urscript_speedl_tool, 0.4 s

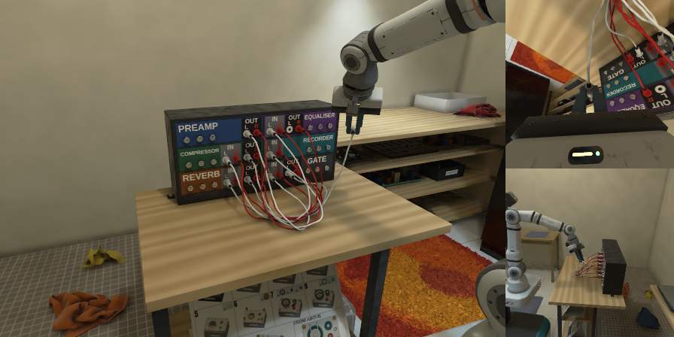R 262 201 831, 15 84 52, -96 -1 29, 11. Base. Camera 422, 0 35 94, 100 1 0

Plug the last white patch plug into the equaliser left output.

speedl(in_tool([0.003, 0.230, 0.033, -0.55, 0.00, -0.91]), a=5)
rq_move(255)
set_base([0.000, 0.000, 0.000])
